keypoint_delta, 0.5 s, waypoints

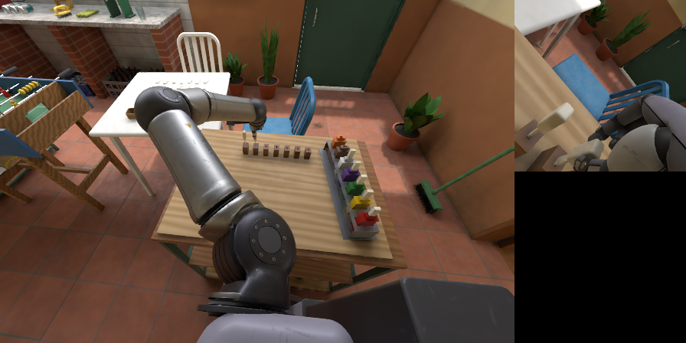R -8 519 598, 0 100 0, 11 0 99, 7, tips 13 23 104, 13 50 105, 5 37 62, -8 34 55. Base. Head -85 52. Camera 1418, 0 79 61, 100 0 0

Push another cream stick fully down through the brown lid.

R506444499501501507501501492t502518494i503485494m500500494r500500495
